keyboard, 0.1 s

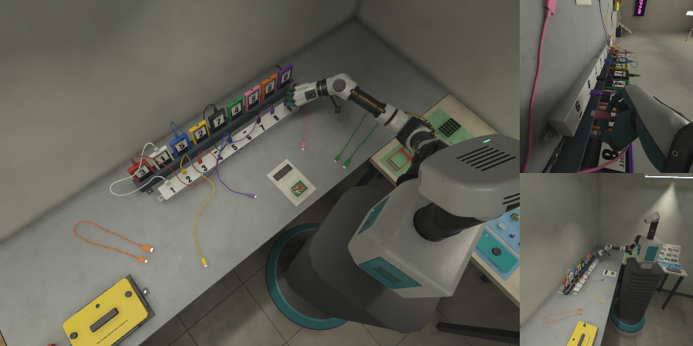R 118 1055 761, -60 60 53, -72 -13 -68, 5, tips 18 32 107, 18 60 108, 7 45 63, -10 43 56, -22 41 51. Base. Camera 1143, 1 93 38, 100 -1 0

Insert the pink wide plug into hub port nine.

> a2 f4 w2 i1 e1 j1 x5 thumb 0 -1 0 index -1 1 1 little -1 1 -1
